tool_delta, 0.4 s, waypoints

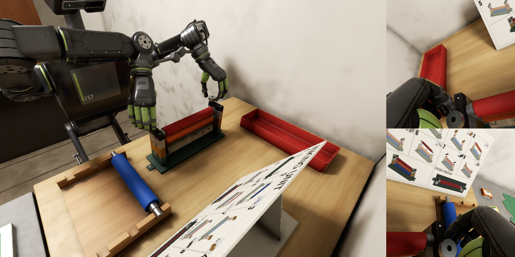R -119 335 480, 0 100 0, 16 0 -99, 34, tips 16 22 124, 21 71 126, 4 71 125, -12 71 122, -27 73 109. L 83 331 659, 0 100 1, -87 -1 49, 33, tips 15 -23 124, 21 -70 125, 4 -70 125, -12 -71 122, -28 -74 109. Base. Camera 1321, 2 60 80, 100 -3 0

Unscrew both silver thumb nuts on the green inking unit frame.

R500500501500500582491t499504501i500494500m500495500r500495500l500495500 L498500499500500582494t500496500i500500500m500504500r500505500l500504500 B500500500
